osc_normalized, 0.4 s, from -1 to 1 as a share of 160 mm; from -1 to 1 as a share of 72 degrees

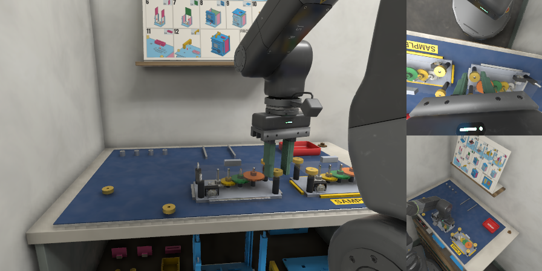R 357 120 870, 0 0 -100, -58 82 0, 30. Base. Camera -165 143 1074, 94 25 -25, 26 -97 0

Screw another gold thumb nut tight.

[-0.002, 0.004, 0.003, 0.001, 0.001, 0.668, 0.45, 0.000, 0.000, 0.000]
